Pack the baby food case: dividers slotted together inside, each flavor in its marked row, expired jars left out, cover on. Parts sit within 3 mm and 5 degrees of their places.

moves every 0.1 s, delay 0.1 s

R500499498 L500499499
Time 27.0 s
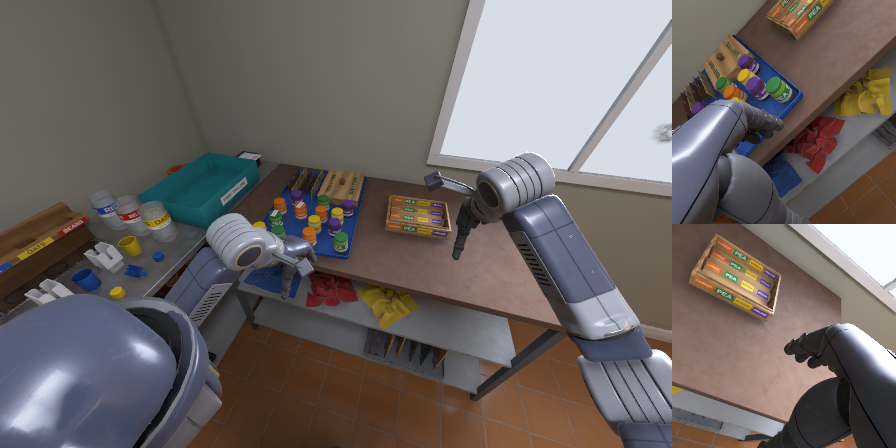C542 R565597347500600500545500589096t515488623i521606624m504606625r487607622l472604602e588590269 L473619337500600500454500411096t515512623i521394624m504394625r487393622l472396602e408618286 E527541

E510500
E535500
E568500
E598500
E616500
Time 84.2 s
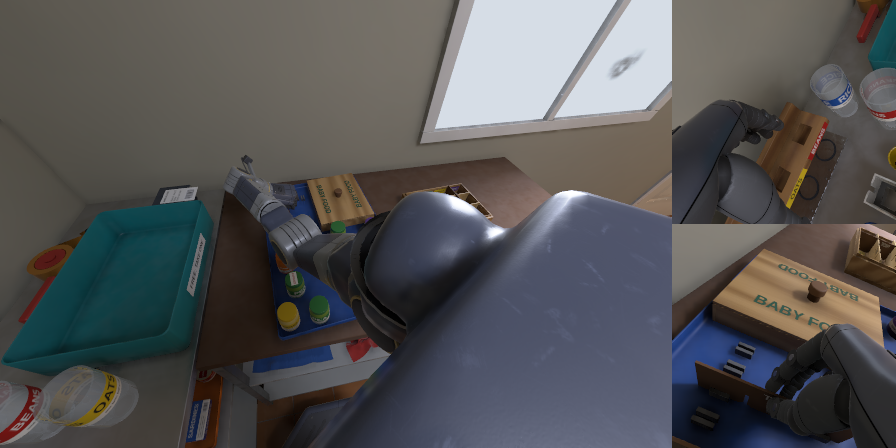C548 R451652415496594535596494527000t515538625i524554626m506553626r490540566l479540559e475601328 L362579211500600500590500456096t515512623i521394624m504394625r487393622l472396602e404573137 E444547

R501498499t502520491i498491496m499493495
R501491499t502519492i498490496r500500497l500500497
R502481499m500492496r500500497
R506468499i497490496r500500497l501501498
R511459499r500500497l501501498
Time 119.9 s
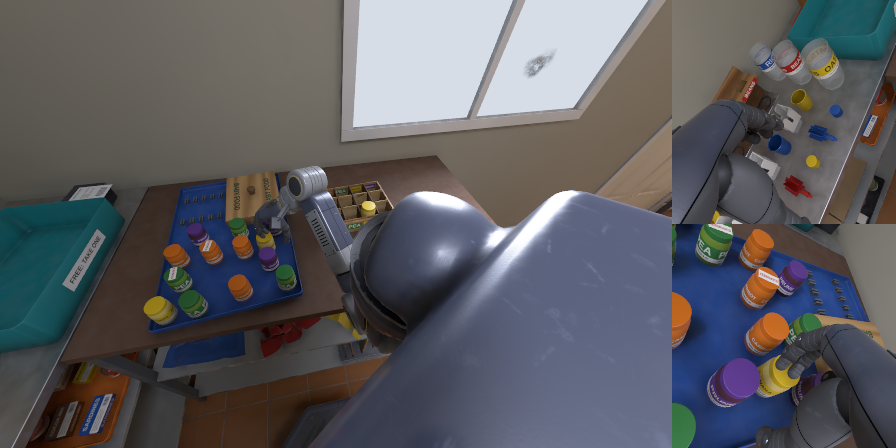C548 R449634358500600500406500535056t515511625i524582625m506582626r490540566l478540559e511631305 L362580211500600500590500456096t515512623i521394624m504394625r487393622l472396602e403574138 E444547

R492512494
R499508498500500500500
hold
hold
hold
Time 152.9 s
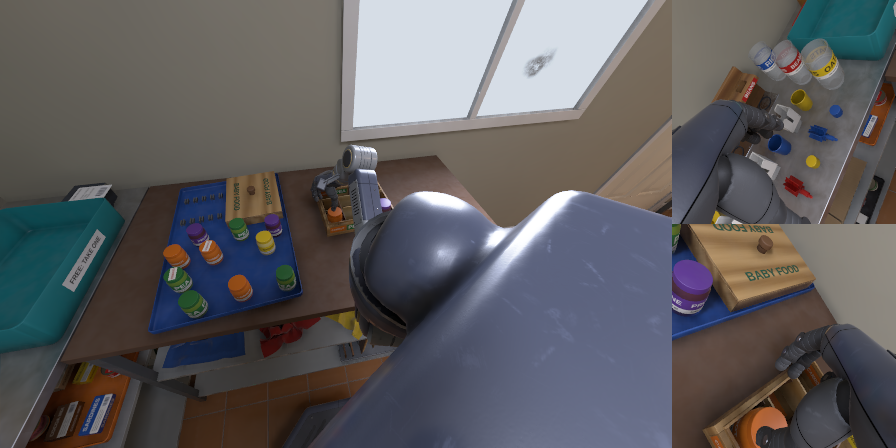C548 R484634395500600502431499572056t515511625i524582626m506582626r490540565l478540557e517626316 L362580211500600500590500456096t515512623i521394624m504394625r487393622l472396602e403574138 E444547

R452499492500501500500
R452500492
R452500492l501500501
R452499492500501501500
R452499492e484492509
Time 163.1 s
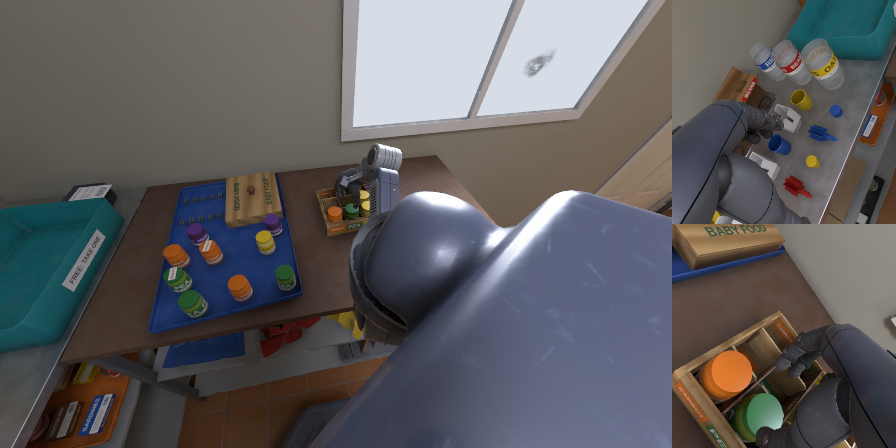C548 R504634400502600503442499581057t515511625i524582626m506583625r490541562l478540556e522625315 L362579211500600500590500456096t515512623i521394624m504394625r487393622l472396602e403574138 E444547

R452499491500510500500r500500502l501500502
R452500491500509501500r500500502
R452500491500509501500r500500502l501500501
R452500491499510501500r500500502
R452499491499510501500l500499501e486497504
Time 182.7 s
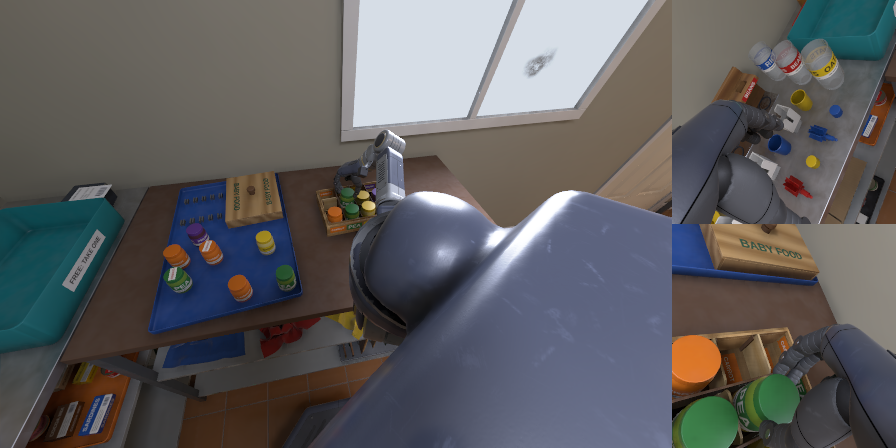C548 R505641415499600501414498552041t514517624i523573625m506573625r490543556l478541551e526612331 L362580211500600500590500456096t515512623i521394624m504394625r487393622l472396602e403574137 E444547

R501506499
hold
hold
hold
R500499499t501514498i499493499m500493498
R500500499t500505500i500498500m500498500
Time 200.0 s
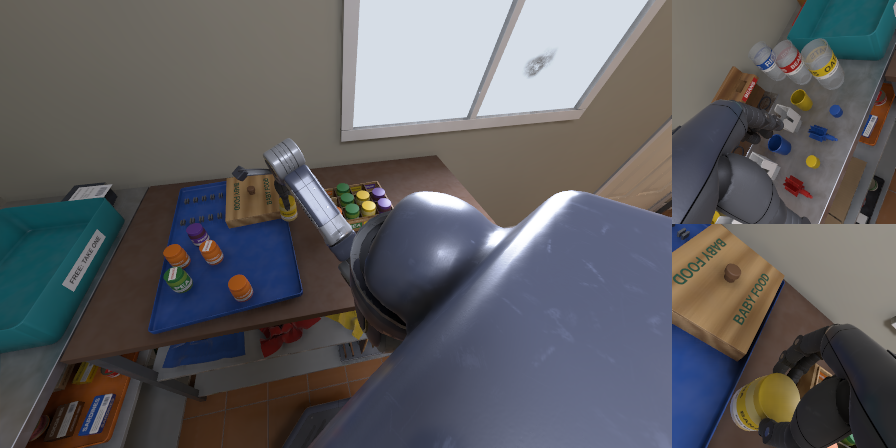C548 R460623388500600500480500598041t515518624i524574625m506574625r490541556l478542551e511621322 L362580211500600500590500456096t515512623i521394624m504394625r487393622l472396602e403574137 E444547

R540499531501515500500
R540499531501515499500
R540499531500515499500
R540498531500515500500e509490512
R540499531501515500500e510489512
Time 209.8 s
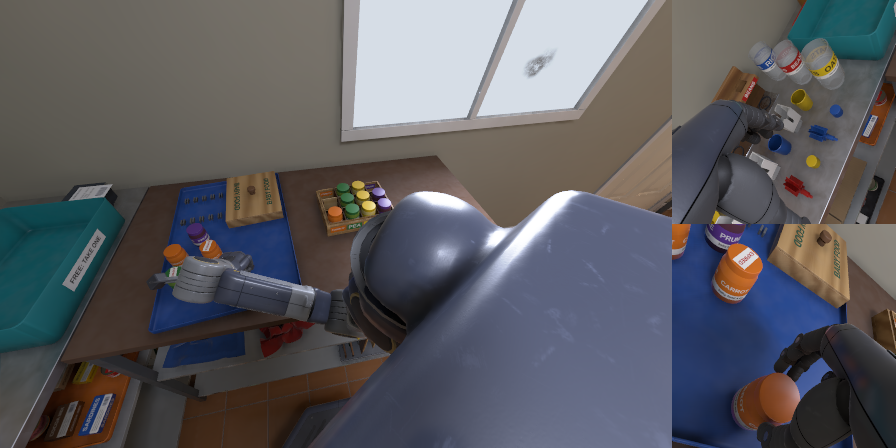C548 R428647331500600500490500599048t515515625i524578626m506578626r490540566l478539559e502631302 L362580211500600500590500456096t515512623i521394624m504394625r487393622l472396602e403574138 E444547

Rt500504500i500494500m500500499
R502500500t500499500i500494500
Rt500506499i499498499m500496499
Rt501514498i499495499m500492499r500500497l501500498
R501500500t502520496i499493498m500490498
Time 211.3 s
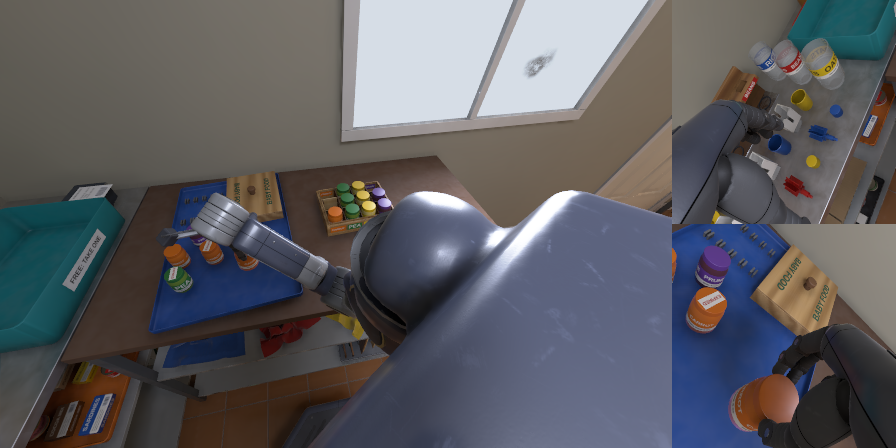C548 R437624345500600500466500594041t515517624i524573625m506574626r490541557l478541552e501626312 L362580211500600500590500456096t515512623i521394624m504394625r487393622l472396602e404574138 E444547

R529499544500488500500r500501499l500501499e522502503
R530500543500488500500e521500504
R531499542501488501500e519498506
R532498542501488501500
R532499541500488500500
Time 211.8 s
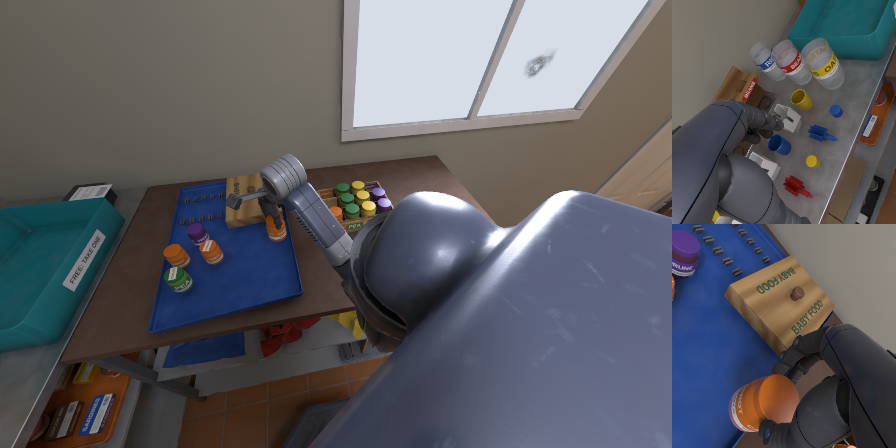C548 R453623369500600500445500584041t515517624i524573625m506574626r490542556l478542551e512626315 L362580211500600500590500456096t515512623i521394624m504394625r487393622l472396602e403574138 E444547

R533499540500488500500
R533499540501489500500
R534499539501489500500
R535499538500488500500t502519497m500490497r499501499
R536499538500488500500
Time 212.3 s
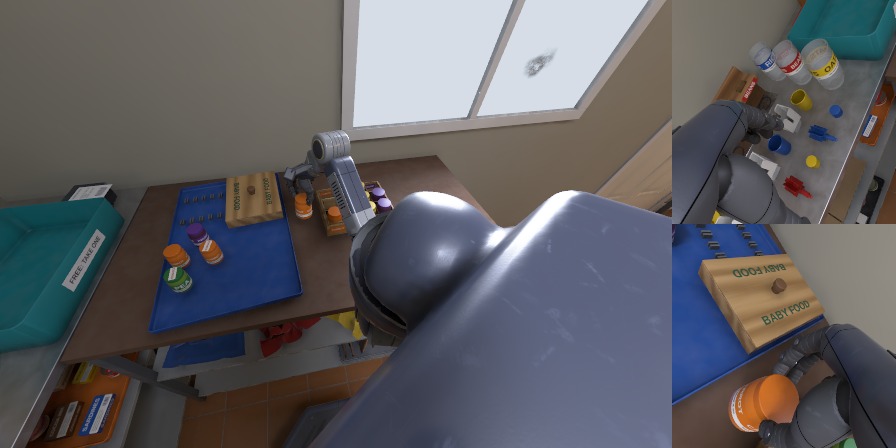C548 R471623391500600500428500570041t515517624i524573625m506574626r490542556l478542551e520621322 L362579211500600500590500456096t515512623i521394624m504394625r487393622l472396602e403574138 E444547

R536498537501488500500e516479521
R534499534501489500500e515477520
R531500530501490500500
R522505520501493500500
R511509509
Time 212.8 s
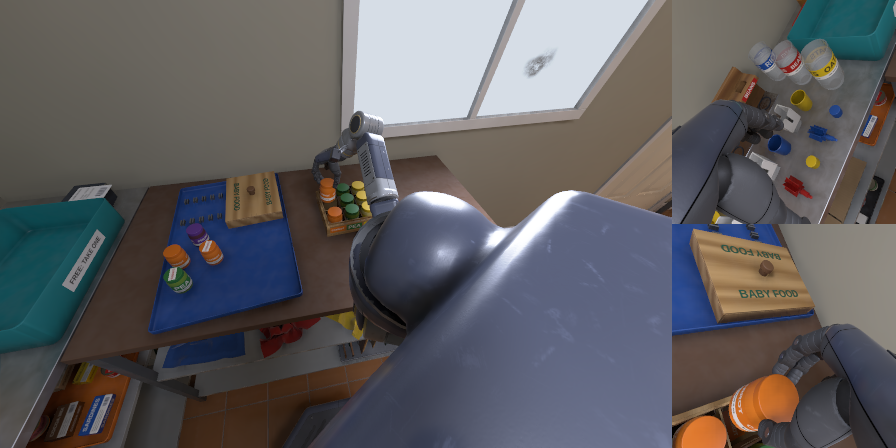C548 R489624410500600500415500553041t515517625i524573625m506574625r489543556l478542551e527610333 L362580211500600500590500456096t515512623i521394624m504394625r487393622l472396602e403574137 E444547

R504506502500499500500
hold
hold
hold
hold
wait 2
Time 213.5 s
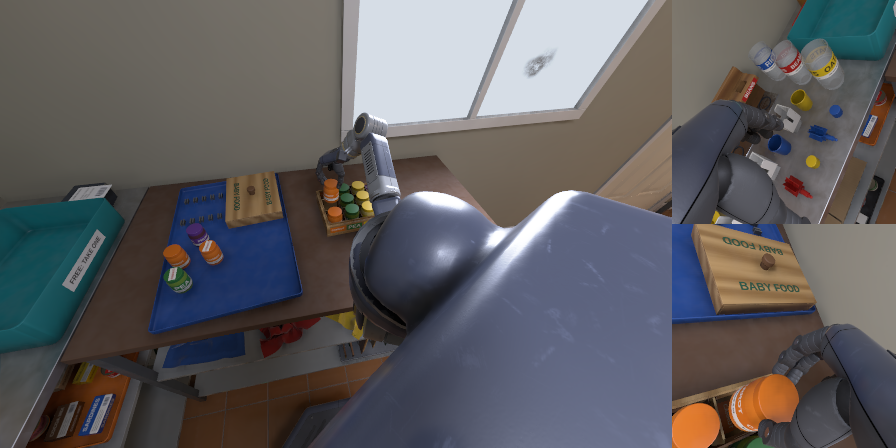C548 R491627411500600500414500552041t515517625i524573625m506574625r489543556l478542551e528609333 L362580211500600500590500456096t515512623i521394624m504394625r487393622l472396602e403574137 E444547

R500499498
hold
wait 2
R500506499502500499500
R499514499503500499500
R500518499502500499500
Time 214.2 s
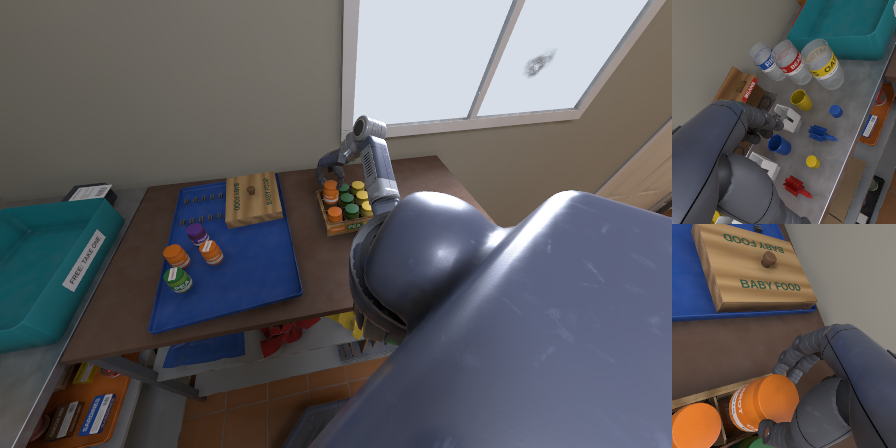C548 R490629411501600501414500552041t515517625i524573625m506574625r489543556l478542551e528610333 L362580211500600500590500456096t515512623i521394624m504394625r487393622l472396602e403574137 E444547

R501520499
R501524499
R500527499
R500522499
R501515499
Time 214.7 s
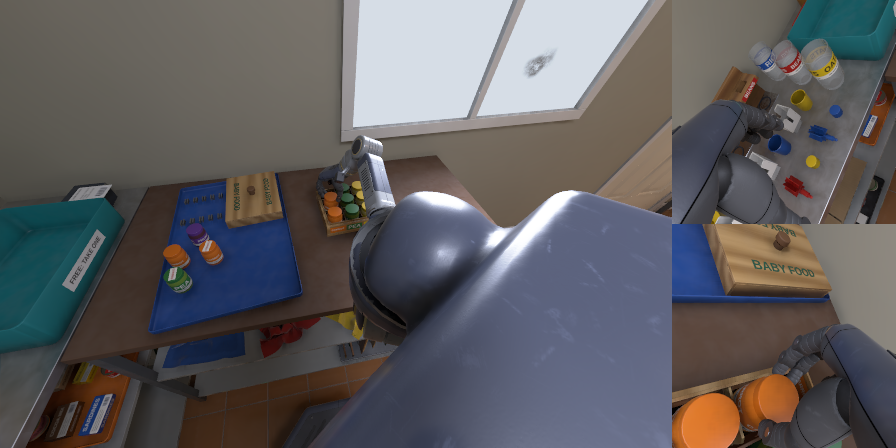C548 R490642411501600502414500552041t515517625i524573625m506574625r489543556l478542551e527615328 L362580211500600500590500456096t515512623i521394624m504394625r487393622l472396602e403574137 E444547

R501507499
hold
hold
R501499499t501514497i499494499m500492497
Rt500505500i500498500m500497500
Rt500499500i500501500m500501500
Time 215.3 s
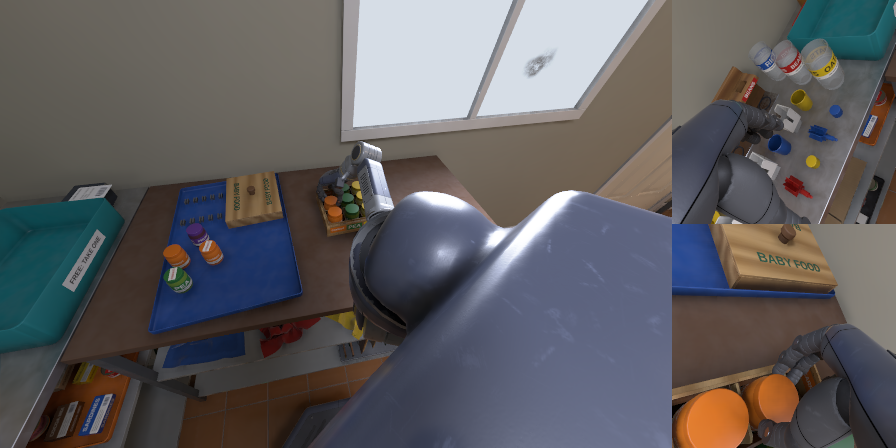C548 R490646411501600502414500552041t515517625i524573625m506574625r489543556l478542551e526616327 L362580211500600500590500456096t515512623i521394624m504394625r487393622l472396602e403574137 E444547

Rt500498500i500502500m500502500
Rt500497500i500503500m500503500
R500497499t500496500i500504500m500504500
R500492499t500496500i500506500m500506500r500498504l500498503
R501487499i499505500r500499504l500499503
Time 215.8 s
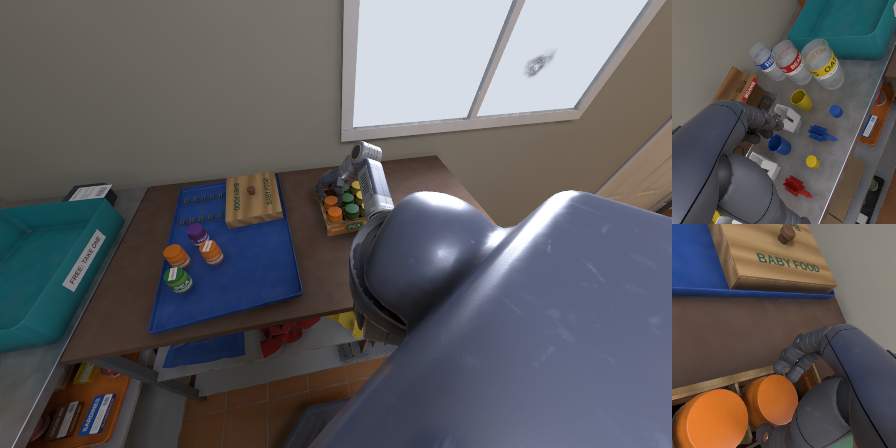C548 R490645411501600502414500552051t515512625i525578625m506578626r490543556l478542551e526616327 L362580211500600500590500456096t515512623i521394624m504394625r487393622l472396602e403574137 E444547

R501480499r500498507l500499504
R501476499
R500479500r500500504l501498504
R500486499t500501500r500500502
R501493499r500500502l501499503
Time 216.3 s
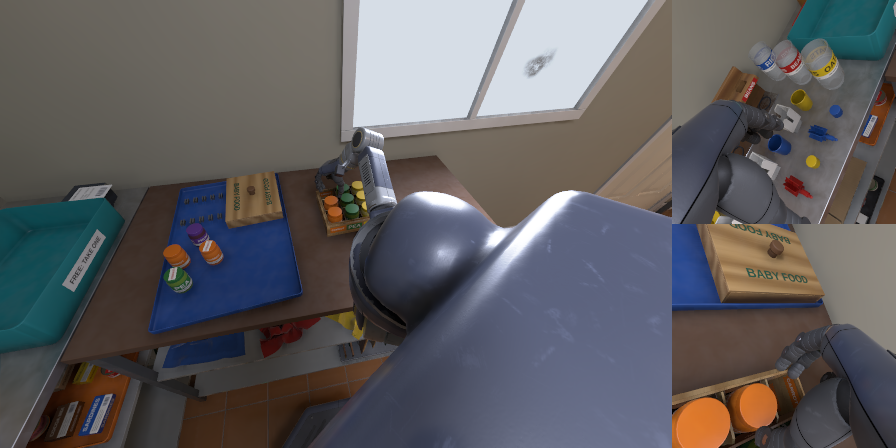C548 R490635411501600503414500552056t515511625i524582625m506582626r490541564l478539557e527613330 L362580211500600500590500456096t515512623i521394624m504394625r487393622l472396602e403574138 E444547

hold
Rr500500501
hold
B501500500
B508498500
B521494500
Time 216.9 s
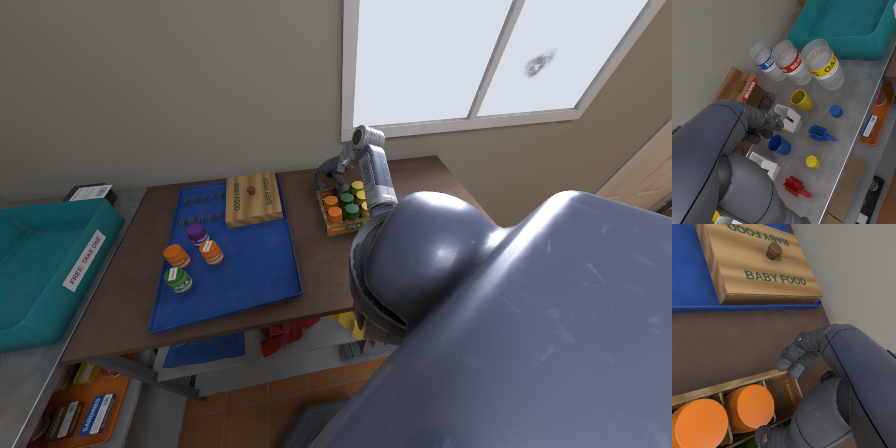C548 R490634411501600503414500552056t515511625i524582625m506582626r490540566l478539559e527613330 L362580211500600500590500456096t515512623i521394624m504394625r487393622l472396602e403574138 E444547

B534491500
B540490500
R496503504 B539490499
B530492499
B516496500
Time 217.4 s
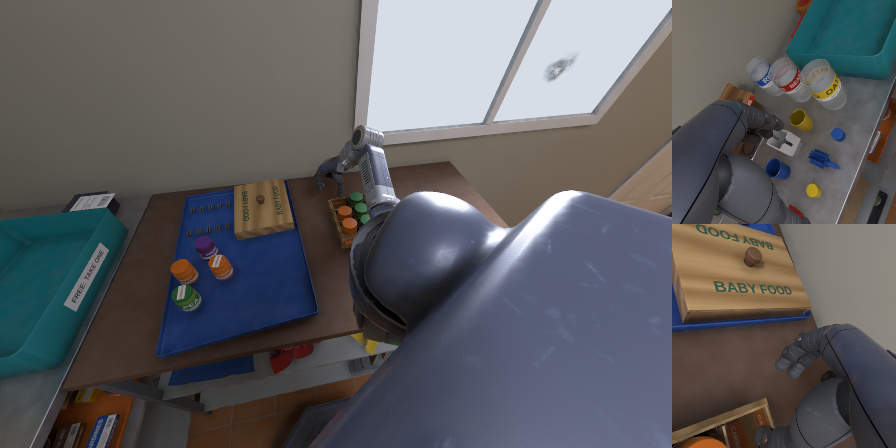C548 R491635411502600502414500552056t515511625i524582625m506582626r490540566l478539559e529612328 L362580211501600500590499456096t515512623i521394624m504394625r487393622l472396602e406574135 E444547

hold
hold
hold
hold
hold
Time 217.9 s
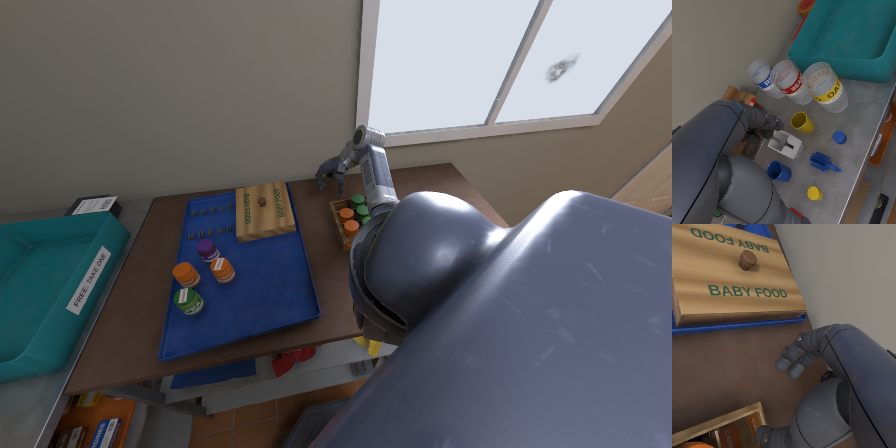C548 R490633412501600503414499552056t515511625i524582625m506582626r490540566l478539559e526613332 L362579211500600500590500456096t515512623i521394624m504394625r487393622l472396602e402574138 E444547

hold
hold
hold
hold
R499499498
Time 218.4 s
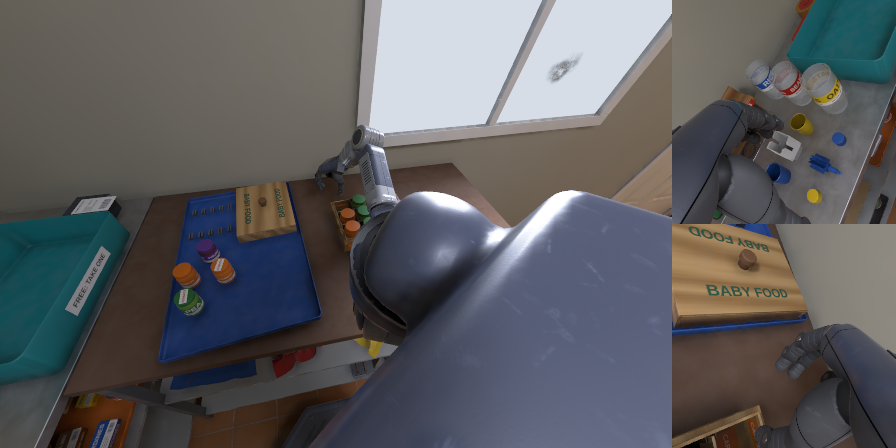C548 R490634411501600502414500552056t515511625i524582625m506582626r490540566l478539559e527613330 L362580211500600500590500456096t515512623i521394624m504394625r487393622l472396602e403574138 E444547

R491500496500501500500
R483500491500503500500
R472499484500504500500
R462499479500505500500
R457499476500506500500
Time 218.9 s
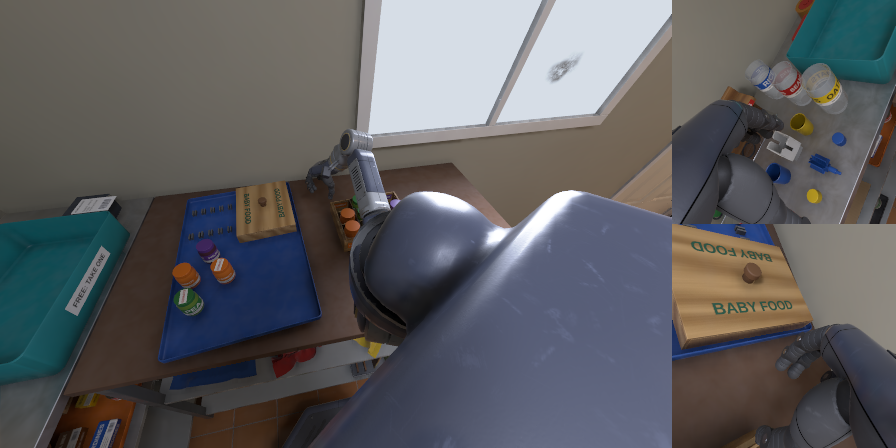C548 R481634406501600502417500556056t515511625i524582625m506582626r490540566l478539559e524615328 L362580211500600500590500456096t515512623i521394624m504394625r487393622l472396602e403574137 E444547

R455499475499507500500
R454499476499507501500
R454500476500507501500
R455500476500507500500
R455500475500507500500
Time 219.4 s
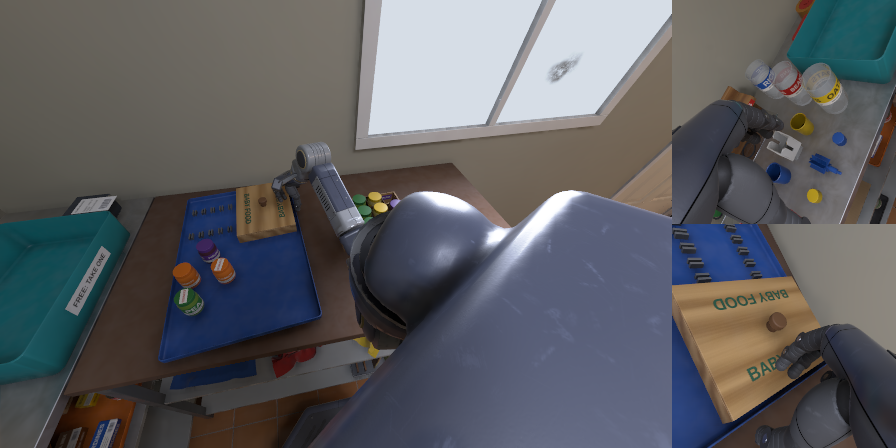C548 R455634393501600501425500566056t515511625i524582625m506582626r490540566l478539559e515621323 L362580211500600500590500456096t515512623i521394624m504394625r487393622l472396602e403574138 E444547

R454499475500506501500e483499500
R455499476499506501500
R455499476499507501500
R455500476500507500500
R455499476500507500500
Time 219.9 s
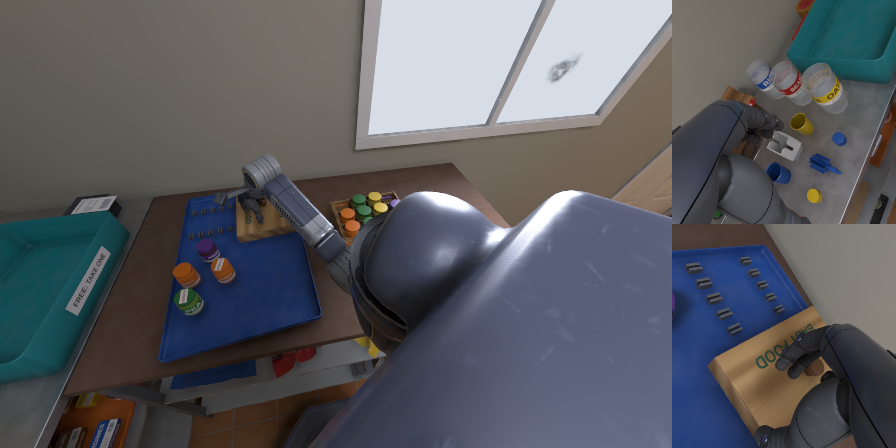C548 R429634380501600500434500575056t515511625i524582625m506582626r490540566l478539559e504620322 L362580211500600500590500456096t515512623i521394624m504394625r487393622l472396602e403574138 E444547

R455499475500507501500
R455499476500507501500
R456500477500507501500
R458502478500507501500
R463504480500506501500
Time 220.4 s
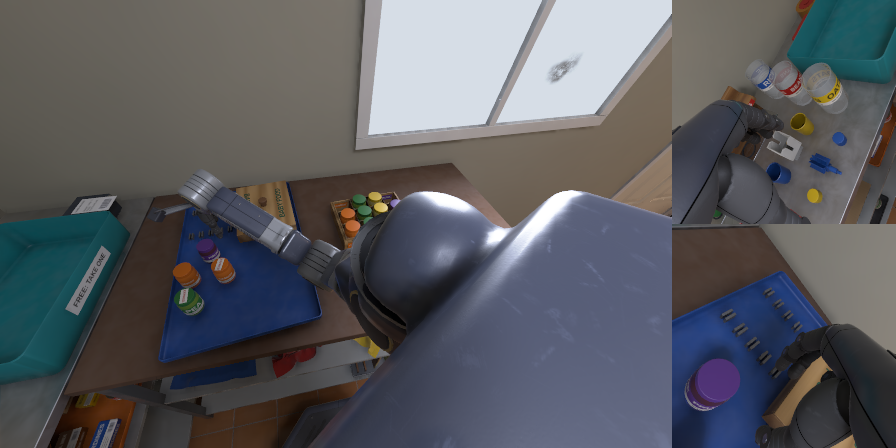C548 R404634367500600500445500583056t515511625i524582625m506582626r490540566l478539559e488616322 L362580211500600500590500456096t515512623i521394624m504394625r487393622l472396602e404574138 E444547

R477509487e484492498
R491512494500501500500
R499508499
R501503500
hold
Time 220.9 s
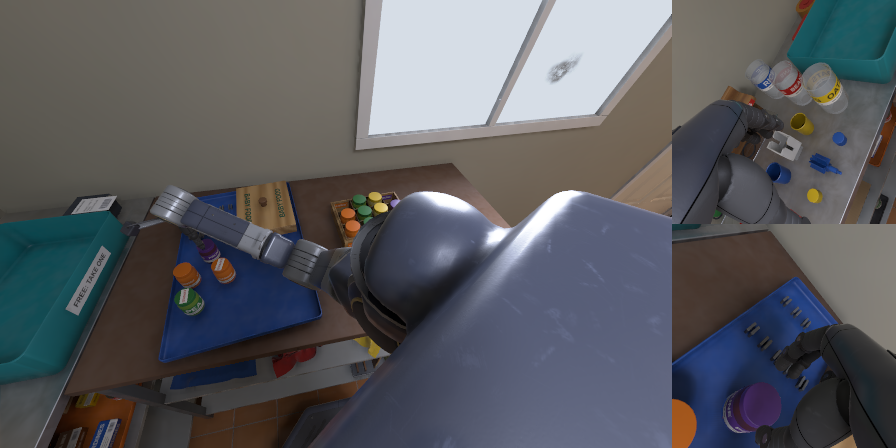C548 R395639363500600500449500586056t515511625i524582625m506582626r490540566l478539559e481613321 L362580211500600500590500456096t515512623i521394624m504394625r487393622l472396602e404574138 E444547

hold
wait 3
R502499501
hold
hold
hold
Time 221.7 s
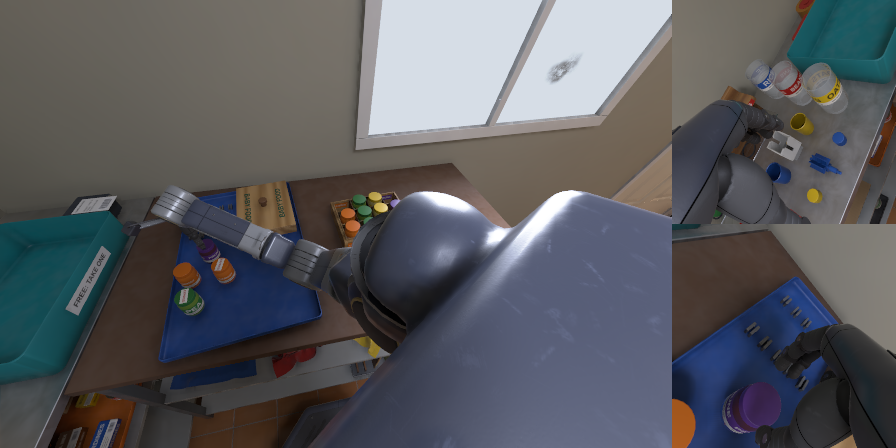C548 R395639363500600500449500586056t515511625i524582625m506582626r490540566l478539559e481613321 L362580211500600500590500456096t515512623i521394624m504394625r487393622l472396602e404574138 E444547

R502505500
R502511500
R502514500
R501514499
R501513499
R501510500
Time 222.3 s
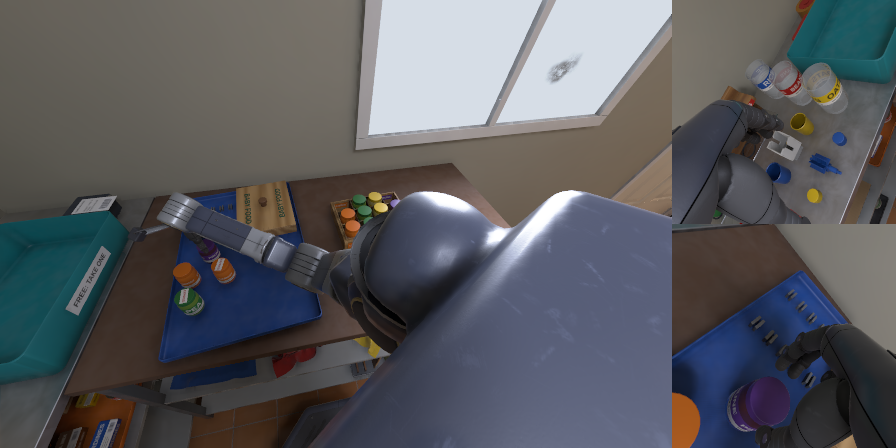C548 R395644363500600500449500586056t515511625i524582625m506582626r490540566l478539559e482614320 L362580211500600500590500456096t515512623i521394624m504394625r487393622l472396602e404574138 E444547

R502506500
hold
hold
hold
Rt500504500i500495500m500495500
R501500500
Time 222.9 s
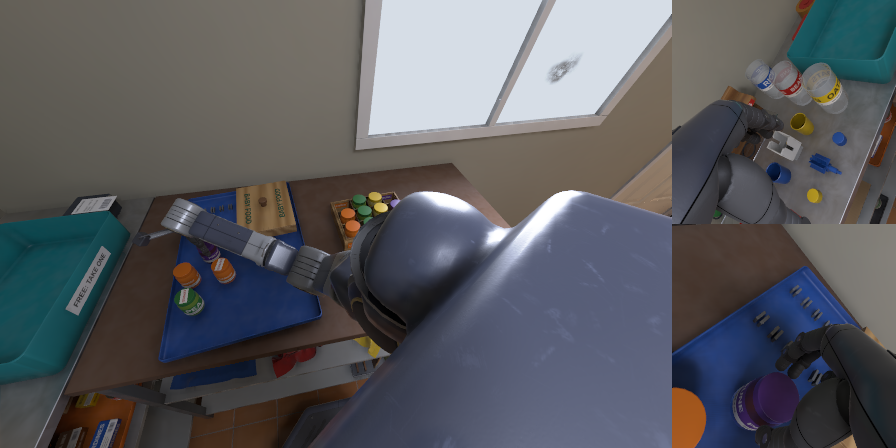C548 R395647363500600500449500586055t515512625i524582625m506582626r490540566l478539559e483615319 L362580211500600500590500456096t515512623i521394624m504394625r487393622l472396602e404574138 E444547

Rt500504500i500495500m500495500
Rt500504500i500495500m500494500
Rt500504500i500495500m500494500
Rt499500500i500499500m500499500
Rt500507499i500498500m500498499r500500499l500500499
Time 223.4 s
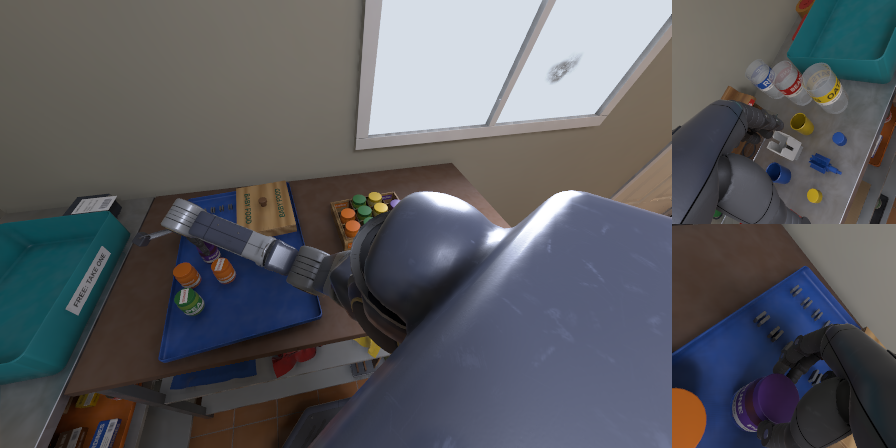C548 R395648363500600500449500586044t515516625i524574626m506574626r490540566l478539559e483615319 L362580211500600500590500456096t515512623i521394624m504394625r487393622l472396602e404574138 E444547

Rt501515497i499495499m500495498r500500497l501500497
Rt501519496i499492498m500492497
R501498500r500500497l501501497
R501490500t501518496i499490498m500490497r500500497
R502479500t501517497l501501498
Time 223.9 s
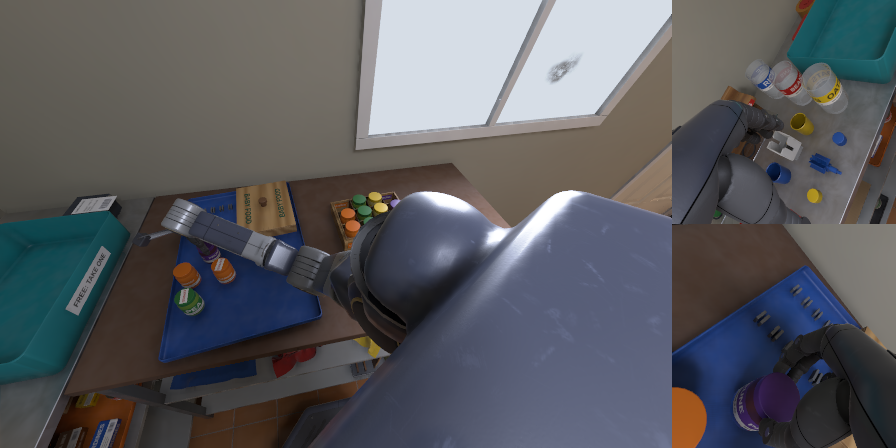C548 R395647363500600500449500586041t515518624i524575625m506575625r490540562l479540556e483615319 L362580211500600500590500456096t515512623i521394624m504394625r487393622l472396602e404574138 E444547

R505466502500502501500r500500497l500500498
R510457504500505500500
R521457508500509500500r500501497l500500498
R533464512500512500500e506495511
R542477516500512500500e515501510
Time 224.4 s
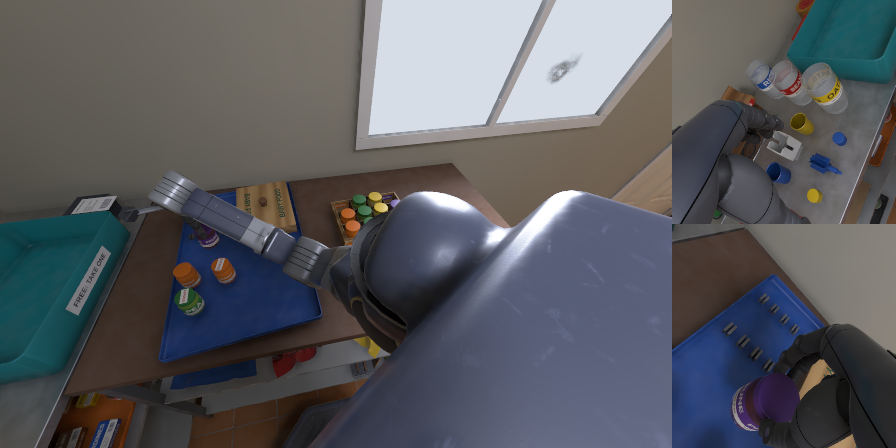C548 R402628365500600500458500591041t515518624i524574625m506574625r490541558l478540553e481612322 L362580211500600500590500456096t515512623i521394624m504394625r487393622l472396602e404574138 E444547

R547488518499510500500t502518497r500501498l500501499
R550496519499510500500
R550498519500510499500
R549499519500509499500r500502499l500501499
R549499519500509500500
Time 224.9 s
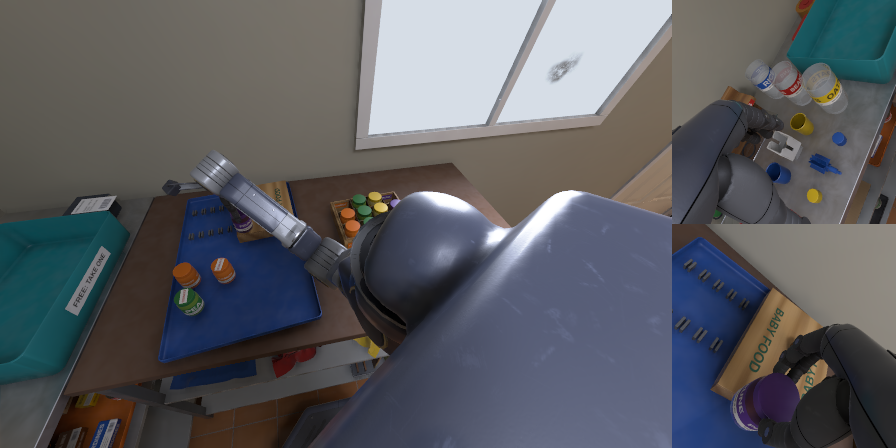C548 R427623375500600500476500597041t516518624i524574625m506574625r490542556l478541551e492616324 L362580211500600500590500456096t515512623i521394624m504394625r487393622l472396602e403574137 E444547

R549499519500509500500
R549499519500509500500
R549499518500509499500
R549499518500509499500e520504499
R549499518500509500500e519503500
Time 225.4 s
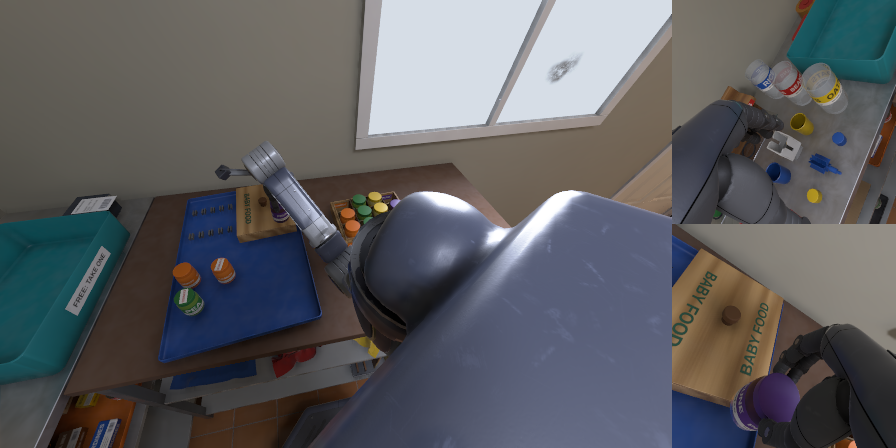C548 R454623385500600500493500600041t516518625i524574625m506574625r490543556l478542551e503621322 L362580211500600500590500456096t515512623i521394624m504394625r487393622l472396602e403574137 E444547

R549499519500509500500e517503499
R549499518500509500500
R549499518500510500500
R549499518500510499500
R549499519500509499500
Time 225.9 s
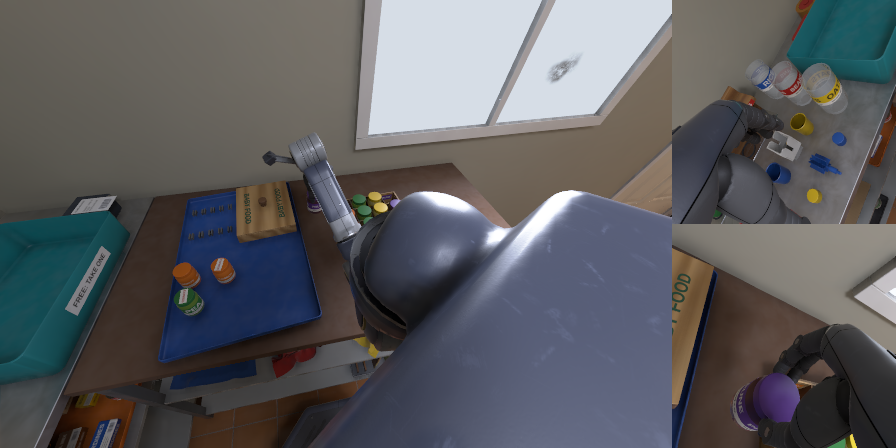C548 R481624396499600499512501599041t516518625i524574625m506574625r490543556l478542551e513622321 L362580211500600500590500456096t515512623i521394624m504394625r487393622l472396602e403574137 E444547

R549498519501509500500
R549499518501509500500
R549499518500509500500e515495505
R548499518500509500500e515493507
R549498518500510499500e513493508
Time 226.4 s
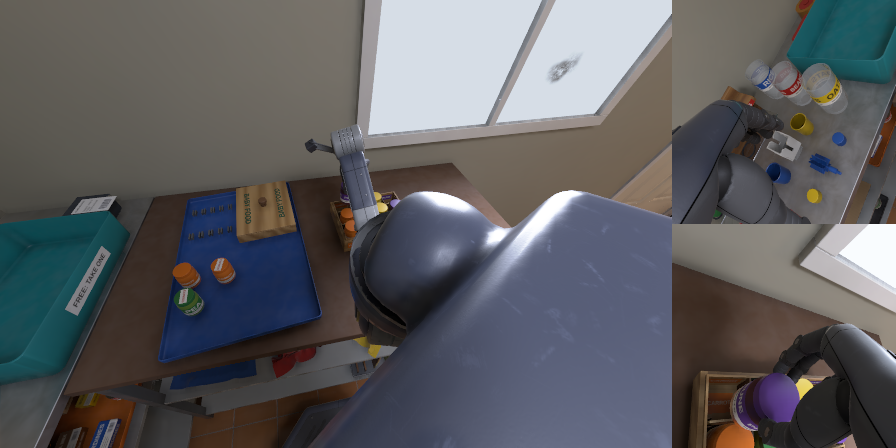C548 R508624406500600500529501596041t516518625i524574625m506574625r490543556l478542551e520621323 L362580211500600500590500456096t515512623i521394624m504394625r487393622l472396602e403574137 E444547

R549499518500510500500e512492508
R548498518501509500500e513490508
R548498518501509500500
R546499516500509499500
R541500514500508499500
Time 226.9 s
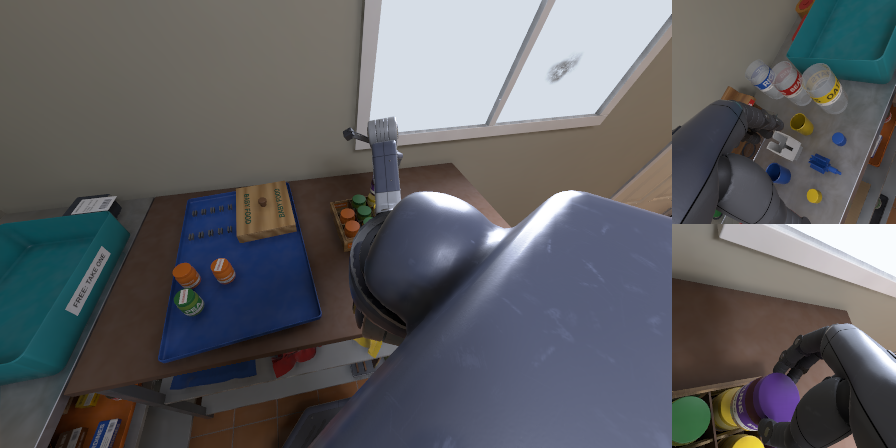C548 R535624416499600499545501589041t516518625i524574625m506574625r490543556l478542551e527616327 L362580211500600500590500456096t515512623i521394624m504394625r487393622l472396602e403574137 E444547

R528505510501505500500
R514509505501502500500
R505506500
R501501499
hold
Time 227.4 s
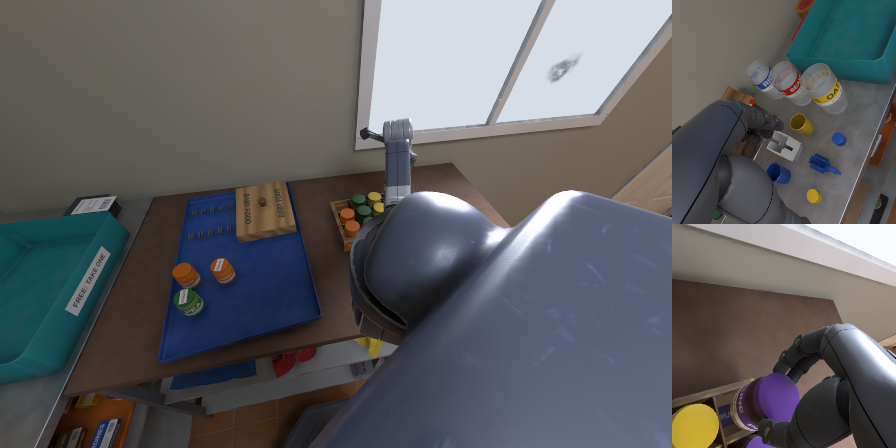C548 R545627420500600500551500586041t516518625i524574625m506574625r490543556l478542551e530613329 L362580211500600500590500456096t515512623i521394624m504394625r487393622l472396602e403574137 E444547

hold
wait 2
R499498498
R499498497
hold
hold
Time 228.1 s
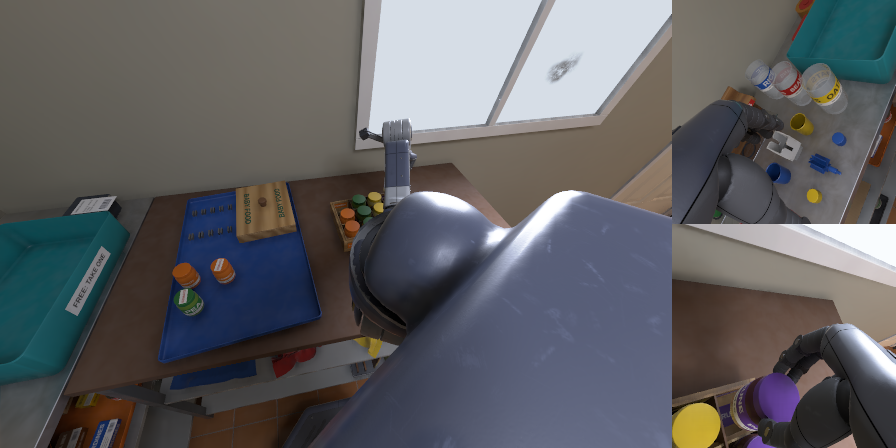C548 R545627420500600500551500586041t516518625i524574625m506574625r490543556l478542551e530613329 L362580211500600500590500456096t515512623i521394624m504394625r487393622l472396602e403574137 E444547

hold
R501506500500501500500
R501514500
R500519499
R500521499501500500500
R501524499
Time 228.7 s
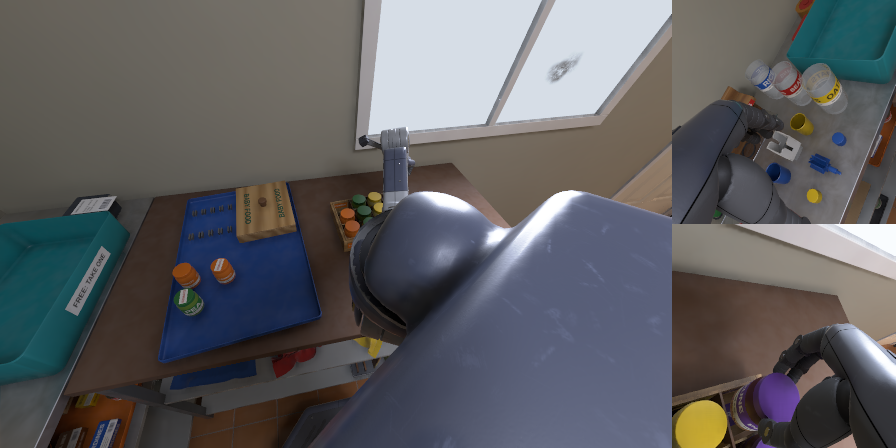C548 R545634420500600500552500586041t516518625i524574625m506574625r490543556l478542551e529615327 L362580211500600500590500456096t515512623i521394624m504394625r487393622l472396602e403574137 E444547

R501527499
R501522499
R500515499
R500506499
R500501498
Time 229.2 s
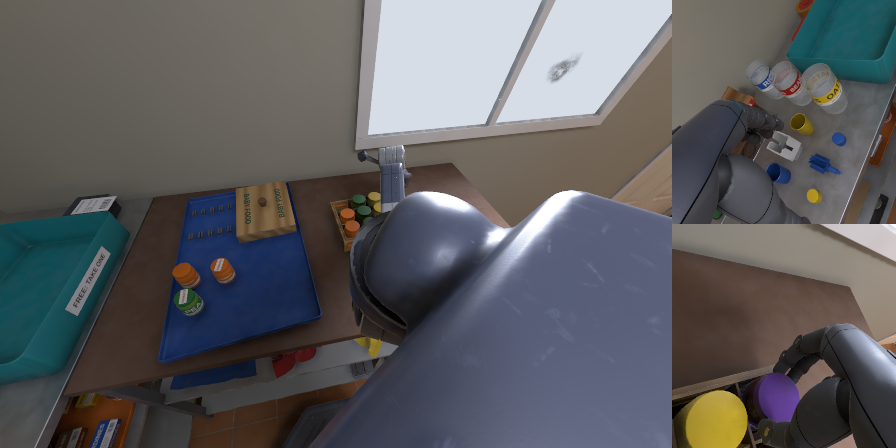C548 R545646420500600500552500586041t516518625i524574625m506574625r490543556l478542551e528619323 L362580211500600500590500456096t515512623i521394624m504394625r487393622l472396602e403574137 E444547

hold
hold
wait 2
R501499500t500509498i500495499m500496499
Rt499500500i500499500m500499500
R500499499t500499500i500502500m500501500
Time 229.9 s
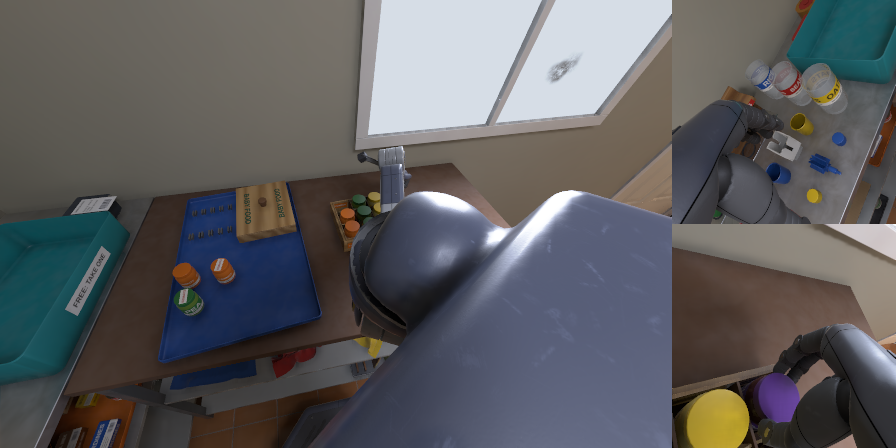C548 R545646420500600500552500586042t515517624i524574625m506574625r490543556l478542551e528619323 L362580211500600500590500456096t515512623i521394624m504394625r487393622l472396602e403574137 E444547

Rt500498500i500503500m500503500
Rt501497500i500504500m500504500
R501496499t500495500i500506500m500506500r500499502l500499501
R500488498r500496504l501497503
R497480497500499500500r500499505l500499504
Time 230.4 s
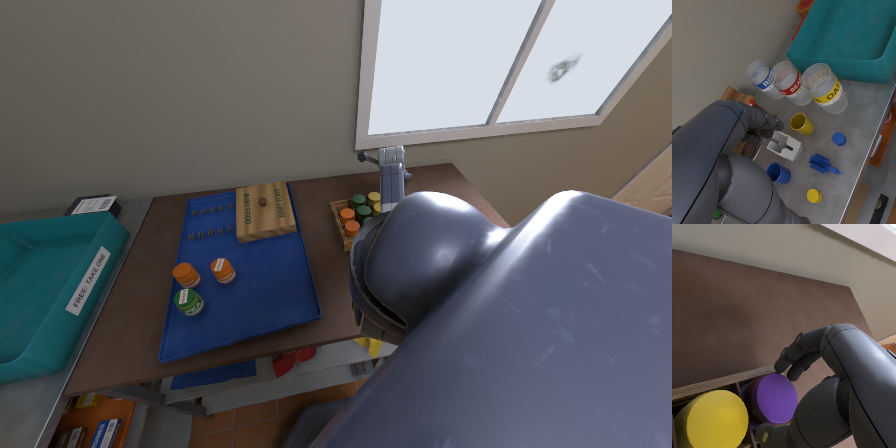C548 R545645420500600500552500586053t516512625i524580625m506580625r490543557l478541551e528619323 L362580211500600500590500456096t515512623i521394624m504394625r487393622l472396602e403574138 E444547

R486474492500496500500r500499503l501499503e502499502
R473473485500492500500t500501500r500501504l501499505
R462483479499491500500t500501500
R454494476499490500500r499500503l500500504
R452499475500490500500
